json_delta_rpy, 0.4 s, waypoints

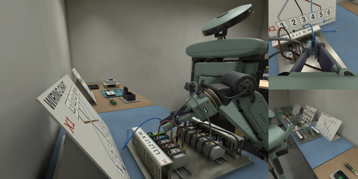R 719 28 99, 56 -61 -56, -74 -67 -1, 7. Base. Camera 1086 265 307, -67 -72 -19, -73 68 -2

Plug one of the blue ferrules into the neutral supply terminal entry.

{"arm": {"position": {"x": -3.8, "y": 3.4, "z": -2.0}, "rotation": {"roll": 0.4, "pitch": 0.8, "yaw": 0.0}, "grip": 0.00}}
